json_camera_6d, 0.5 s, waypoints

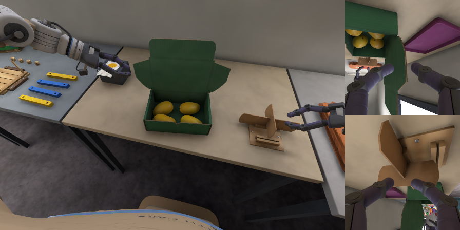R 420 14 536, -56 13 82, -57 67 -48, 26, tips 0 -21 146, 0 21 147. L -170 -165 557, 76 20 61, -26 -77 58, 26, tips 0 21 146, 0 -21 147. Base. Head 13 52. Camera 526, 0 -61 -80
{"right": {"position": [0.420, 0.014, 0.536], "rotation": [0.610, 0.733, 0.300, -0.565, 0.668, -0.484], "gripper": 0.026, "thumb": [0.000, -0.021, 0.146], "index": [0.000, 0.021, 0.147]}, "left": {"position": [-0.170, -0.165, 0.557], "rotation": [-0.589, 0.608, 0.532, -0.265, -0.767, 0.584], "gripper": 0.026, "thumb": [0.000, 0.021, 0.146], "index": [0.000, -0.021, 0.147]}, "base": [0.000, 0.000, 0.000], "head": [0.225, 0.916]}

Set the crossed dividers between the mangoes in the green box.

{"right": {"position": [0.437, 0.006, 0.542], "rotation": [0.723, 0.547, 0.422, -0.242, 0.772, -0.588], "gripper": 0.026, "thumb": [0.000, -0.021, 0.146], "index": [0.000, 0.021, 0.146]}, "left": {"position": [-0.171, -0.166, 0.558], "rotation": [-0.589, 0.608, 0.532, -0.264, -0.767, 0.585], "gripper": 0.026, "thumb": [0.000, 0.022, 0.146], "index": [0.000, -0.021, 0.147]}, "base": [0.000, 0.000, 0.000], "head": [0.224, 0.916]}
